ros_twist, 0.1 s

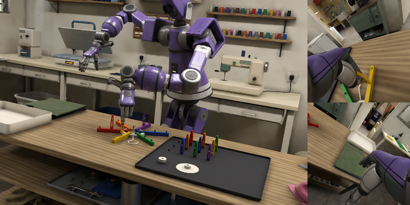R 371 -389 222, 0 0 -100, 95 30 0, 96, tips 15 -12 123, 21 106 124, 4 106 125, -13 107 122. L 535 229 86, 3 4 -100, -49 -87 -5, 0, tips 14 -36 124, 16 -56 125, 7 -45 64, -10 -38 59. Base. Camera 1321 1367 489, -63 -75 -22, -78 62 9

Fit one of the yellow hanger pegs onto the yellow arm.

right_twist: {linear: {x: 0.000, y: 0.000, z: 0.000}, angular: {x: 0.00, y: 0.00, z: 0.00}}
right_gripper: {position: 0.096}
right_thumb: {thumb_x: 0.000, thumb_y: 0.000, thumb_z: 0.000}
right_index: {index_x: 0.000, index_y: 0.000, index_z: 0.000}
right_middle: {middle_x: 0.000, middle_y: 0.000, middle_z: 0.000}
right_ring: {ring_x: 0.000, ring_y: 0.000, ring_z: 0.000}
left_twist: {linear: {x: -0.002, y: -0.008, z: -0.023}, angular: {x: 0.00, y: 0.00, z: 0.00}}
left_gripper: {position: 0.000}
left_thumb: {thumb_x: 0.000, thumb_y: 0.000, thumb_z: 0.000}
left_index: {index_x: 0.000, index_y: 0.000, index_z: 0.000}
left_middle: {middle_x: 0.000, middle_y: 0.000, middle_z: 0.000}
left_ring: {ring_x: 0.000, ring_y: 0.000, ring_z: 0.000}
cmd_vel: {linear: {x: 0.000, y: 0.000}, angular: {z: 0.00}}
